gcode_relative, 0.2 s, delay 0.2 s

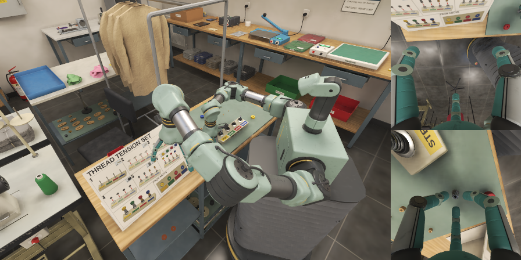R 440 -126 854, 0 0 -100, 4 100 0, 32, tips 0 -24 147, 21 12 147, -21 12 147. L 503 215 1125, 0 0 -100, -9 -100 0, 142, tips 0 82 147, 71 -41 147, -71 -41 147. Base. Camera 306 666 1664, 20 -73 -66, -97 -24 -3

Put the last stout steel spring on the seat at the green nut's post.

T1 G91 G1 X0.2 Y-1.2 Z-10.4
